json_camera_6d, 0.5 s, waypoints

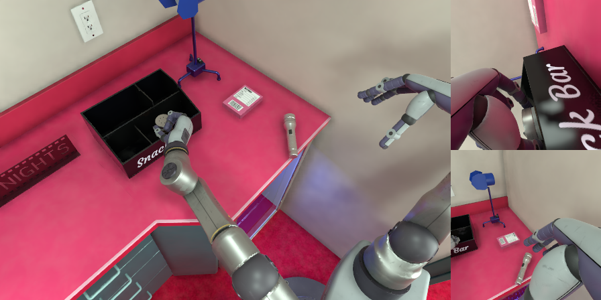R 311 -67 621, -57 48 67, -2 -82 57, 106, tips 16 -12 136, 28 115 137, 5 116 138, -18 116 134. L -189 -88 938, -69 -38 61, -65 70 -30, 19, tips 16 -20 137, 25 -79 138, 6 -32 80, -11 -28 70. Camera 851, 3 -54 -84
{"right": {"position": [0.311, -0.067, 0.621], "rotation": [-0.820, -0.310, -0.482, -0.025, -0.821, 0.570], "gripper": 0.106, "thumb": [0.016, -0.012, 0.136], "index": [0.028, 0.115, 0.137], "middle": [0.005, 0.116, 0.138], "ring": [-0.018, 0.116, 0.134]}, "left": {"position": [-0.189, -0.088, 0.938], "rotation": [0.314, 0.600, 0.736, -0.647, 0.703, -0.297], "gripper": 0.019, "thumb": [0.016, -0.020, 0.137], "index": [0.025, -0.079, 0.138], "middle": [0.006, -0.032, 0.080], "ring": [-0.011, -0.028, 0.070]}}

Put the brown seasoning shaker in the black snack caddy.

{"right": {"position": [0.311, -0.067, 0.621], "rotation": [-0.820, -0.310, -0.482, -0.025, -0.821, 0.571], "gripper": 0.106, "thumb": [0.016, -0.012, 0.136], "index": [0.028, 0.115, 0.137], "middle": [0.006, 0.116, 0.138], "ring": [-0.018, 0.116, 0.134]}, "left": {"position": [-0.189, -0.083, 0.946], "rotation": [0.315, 0.600, 0.736, -0.647, 0.703, -0.297], "gripper": 0.004, "thumb": [0.018, -0.035, 0.135], "index": [0.023, -0.062, 0.134], "middle": [0.005, -0.032, 0.079], "ring": [-0.011, -0.028, 0.071]}}
